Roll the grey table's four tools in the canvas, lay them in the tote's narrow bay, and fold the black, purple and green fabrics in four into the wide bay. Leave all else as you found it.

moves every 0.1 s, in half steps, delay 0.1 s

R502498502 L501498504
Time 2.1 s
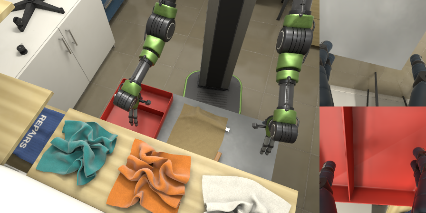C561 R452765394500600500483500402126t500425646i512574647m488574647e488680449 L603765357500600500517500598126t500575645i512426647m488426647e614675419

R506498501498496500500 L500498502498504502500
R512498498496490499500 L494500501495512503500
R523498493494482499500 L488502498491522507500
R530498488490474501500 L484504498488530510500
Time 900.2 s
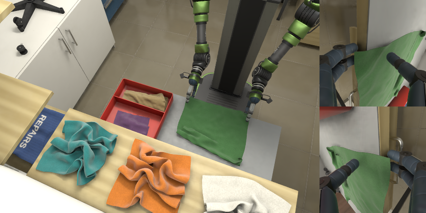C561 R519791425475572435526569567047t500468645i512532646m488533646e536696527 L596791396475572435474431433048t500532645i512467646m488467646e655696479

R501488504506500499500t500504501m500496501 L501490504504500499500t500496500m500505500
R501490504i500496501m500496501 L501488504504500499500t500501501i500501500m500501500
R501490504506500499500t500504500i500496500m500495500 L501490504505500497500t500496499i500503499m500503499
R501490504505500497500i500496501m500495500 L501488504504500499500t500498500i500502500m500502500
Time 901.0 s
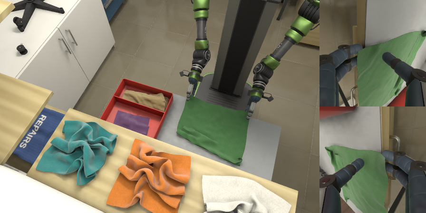C561 R520787427477577440528564572028t500477646i512523647m488523647e536694533 L596788397477577440473436428032t500525645i512475646m488475646e659694483

Rt500504499i500497499m500496499 L502496502505500497500t500495500i500505500m500505500
R500496502504500499500t500500501i500499500m500499500 L500496502504500499500t500496500m500505500
R500496502505500497500t500503500i500496500m500496500 L500496502506500499500t500496500i500505500m500505500
R500496502507500497500t500503501i500497501m500497501 L500496500t500495500i500505500m500505500
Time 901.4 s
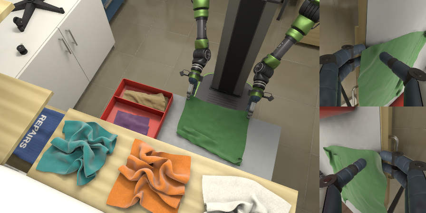C561 R520787427478579443528562573022t500481645i512520646m488520646e536694534 L596787397478579443471439426022t500519645i512480647m488481647e660694483

R500496500t500504501i500496501m500496501 L500496500504500499500i500505500m500505500
R502496500506500499500t500504500i500496500m500496500 L500496500504500499500t500496500i500505500m500505500
R500496500504500499500t500505500i500495500m500495500 L500496500504500499500t500495500i500505500m500505500
Rt500506500i500495500m500495500 Li500505500m500505500
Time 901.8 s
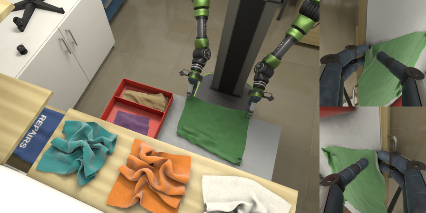C561 R520786427479581445529559575014t500485646i512516647m488516647e537694534 L596787397479581445471441425012t500515645i512485647m488486647e660694484

Ri500495500m500495500 Lt500495500i500505500m500505500
Rt500505500i500495500m500495500 Lt500495500i500505500m500505500
Rt500505500i500495500m500495500 Lt500495500i500505500m500505500
Rt500505500i500495500m500495500 Lt500495500i500505500m500505500
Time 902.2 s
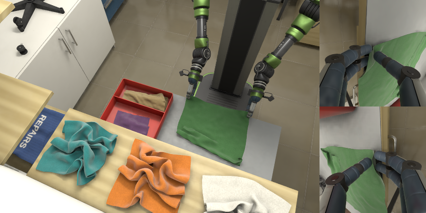C561 R520786427479582446529558576003t500491646i512511647m488511647e537693535 L596786397479581446471442424001t500509645i512491647m488492647e660694485

Rt500505500i500495500m500494500 Lt500495500i500505500m500506500
Rt500505500i500494500m500494500 Lt500494500i500506500m500506500
Ri500494500m500494500 Lt500498499i500505499m500504499
R500500500502500500500t500504498i500497498m500497498 L500500500502500498500t500491495i500508496m500508496
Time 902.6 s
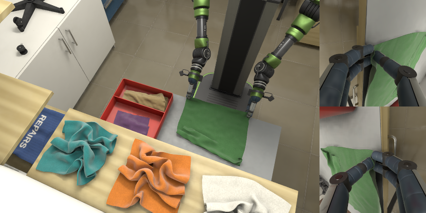C561 R520786427479582446529558576000t500495646i512507648m488506648e537693535 L596786397479581446471442424000t500507647i512493648m488494648e660694485

R500500500502500498500t500511495i500492496m500491496 Lt500485493i500512494m500513494
R500500500504500499500t500516492i500488494m500488494 L500500498504500499500t500484493i500512494m500513494
R500500500504500499500 L500500498504500499500t500485494i500511495m500512495
R500500500504500499500t500514493i500489495m500489495 L500500498504500499500t500487494
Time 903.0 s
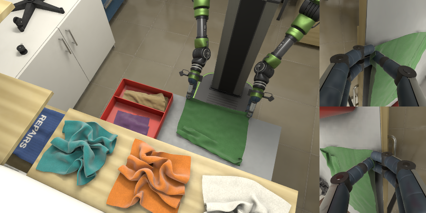C561 R520786427480583447530556577000t500496646i512505647m488505647e537693535 L596787397480582447470443423000t500506646i512495647m488495648e660694485

Rt500513494i500490496 Lm500511495
Li500511496
Rt500512494m500490496
hold
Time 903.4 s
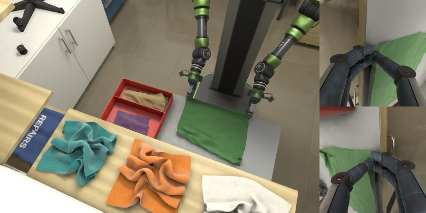C561 R520786427480584449530555578000t500496646i512505647m488505647e537693535 L596787397480583449470445422000t500506646i512494648m488495648e660694485

Ri500491496
hold
R500500500
R498496498 L498496500502500500500t500488494i500510495
R497488492502502498500 L497488493504498501500
R494478485505504497500 L494476485506496501500
R493466479507508493500 L491464478508494501500
R492456473507508493500 L490456474510492499500
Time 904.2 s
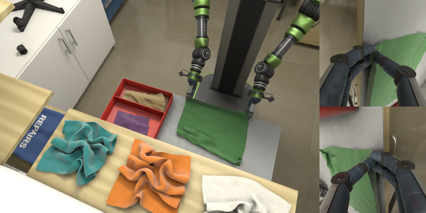C561 R519785425480584450531554578000t500496646i512505647m488505647e538693535 L596785396481584450471446421000t500506646i512494648m488495648e660694485

R490450470509508491500 L488450470512492500500
R490448470509506493500 L488448470512494500500
R490446470509506493500 L488446470512494500500
R490446472509506493500 L490448472510494498500
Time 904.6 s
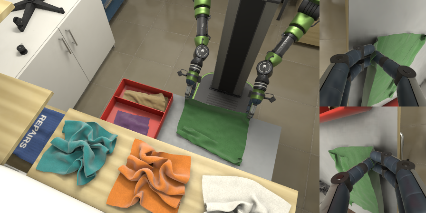C561 R518777420482588455538548579000t500496646i512505647m488505647e539694534 L594777391483588455475452416000t500506646i512494648m488495648e659694486

R490446472511506494500 L490448472510494498500
R490446472511504494500 L490448474510496498500
R492446475511504494500 L489444476512496498500
R493446479509504493500 L491444478512496498500
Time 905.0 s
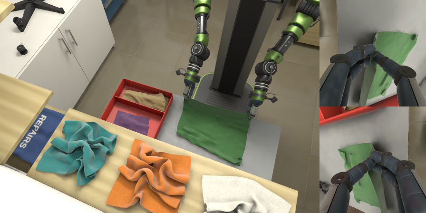C561 R516767415484591461543541580000t500496646i512505647m488505647e539694532 L592768386485591460477458412000t500506646i512494648m488495648e656694485

R494444483509502495500 L494444483512496498500
R494442485509502495500 L494442485510498498500
R496440489511502496500 L496440489508498497500
R497440492511502496500 L495440491508500497500
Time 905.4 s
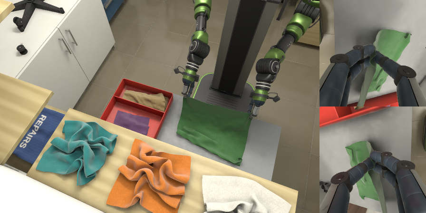C561 R514757412487593467545535582000t500496646i512505647m488505647e540695529 L590758383487594467479465409000t500506646i512495648m488495648e654695483

R499440492508502497500 L497440493510498498500
R497440492508502497500 L497440492510498498500
R497440492509502495500 L497440492511498496500
R497440492509502495500 L497442492509498495500
